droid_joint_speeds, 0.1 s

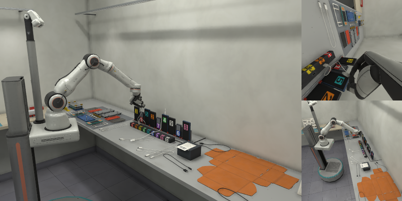R joints -14 41 88 -93 -48 21, 756 321 973, 67 22 -71, -38 92 -8, 0, tips 25 56 155, 27 74 157, 9 64 89, -15 61 80, -32 59 72. Torso joints 577. Base. Camera 106 -1652 1538, 34 91 -24, 94 -35 -1

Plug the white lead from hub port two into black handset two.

[0.03, 0.12, -0.21, 0.29, 0.31, -0.91, 1.00, 0.000, 0.000, 0.000, 0.000, 0.000, 0.000, 0.000, 0.000, 0.000, 0.000, 0.000, 0.000, 0.000, 0.000, 0.000, -0.001, 0.000, 0.000, 0.00]
